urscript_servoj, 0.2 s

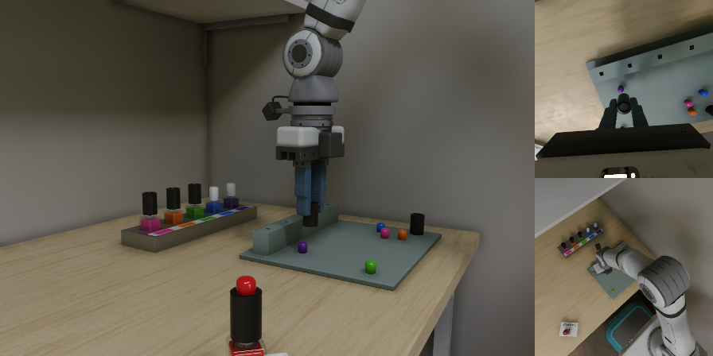R joints 5 36 116 0 29 7, 530 -45 83, -1 0 -100, -21 -98 0, 23. Torso joints 520. Camera 239 583 225, 50 -85 -14, -86 -51 1
servoj([0.0953, 0.6212, 2.0238, -0.0001, 0.5016, 0.1140])
rq_move(201)
set_torso([0.520])

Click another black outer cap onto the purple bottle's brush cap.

servoj([0.1389, 0.6869, 1.8545, -0.0019, 0.6050, 0.0726])
rq_move(255)
